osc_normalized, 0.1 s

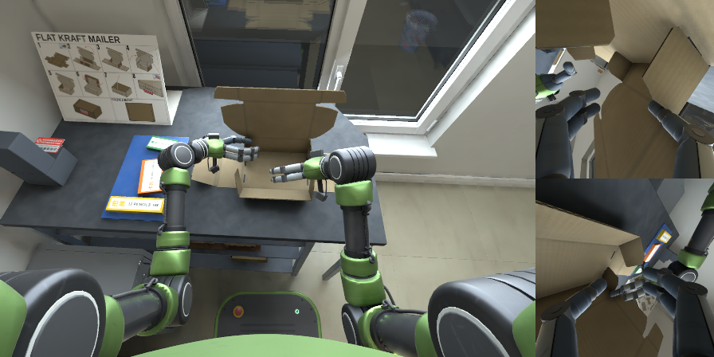R 470 -40 951, 21 79 -58, -53 59 61, 49, tips 0 -34 145, 12 33 147, -12 32 147. L 586 53 922, 20 -95 -24, 85 29 -44, 66, tips 0 42 145, 12 -41 146, -12 -41 146. Base. Head 0 60. Camera 95 0 1570, 50 0 -87, 0 -100 0

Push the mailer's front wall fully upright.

[-0.042, 0.014, 0.008, 0.085, 0.070, -0.126, 0.21, 0.000, 0.000, 0.000, 0.000, 0.000, 0.000, 0.000, 0.000, 0.000, 0.000, 0.000, 0.000, 0.000, 0.000, 0.000, -0.28, 0.000, 0.000, 0.000, 0.000, 0.000, 0.000, 0.000, 0.000, 0.000, 0.000, 0.000, 0.000, 0.000, 0.000]
